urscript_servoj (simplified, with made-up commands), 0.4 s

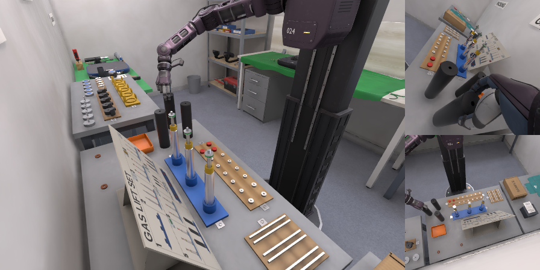R joints 60 67 -90 66 134 -49 -86, 463 -387 190, 0 0 -100, 53 85 0, 43, tips 13 9 105, 20 63 105, 6 65 105, -8 34 50, -18 33 45. Torso joints 827. Base. Camera 784 490 561, -42 -73 -54, -86 51 -2
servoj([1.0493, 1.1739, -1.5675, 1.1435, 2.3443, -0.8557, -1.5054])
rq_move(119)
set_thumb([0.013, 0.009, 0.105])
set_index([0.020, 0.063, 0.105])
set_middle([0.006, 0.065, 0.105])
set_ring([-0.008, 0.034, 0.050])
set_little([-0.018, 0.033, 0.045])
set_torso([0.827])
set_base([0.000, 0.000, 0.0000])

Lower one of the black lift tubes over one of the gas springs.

servoj([1.3183, 1.2680, -1.6288, 1.4149, 2.1580, -0.9170, -1.1724])
rq_move(166)
set_thumb([0.014, 0.033, 0.101])
set_index([0.018, 0.049, 0.102])
set_middle([0.005, 0.053, 0.102])
set_ring([-0.008, 0.034, 0.048])
set_little([-0.018, 0.034, 0.043])
set_base([0.000, 0.000, 0.0001])
